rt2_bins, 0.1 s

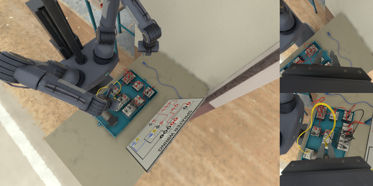R 434 -73 197, -16 43 -89, 94 35 0, 10. L 375 260 260, -18 17 -97, 70 72 0, 26. Base. Camera 689 -186 946, -22 31 -93, 73 68 5

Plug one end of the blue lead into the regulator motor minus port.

0 126 131 118 136 131 124 255 127 131 119 132 132 142 194 128 128 128
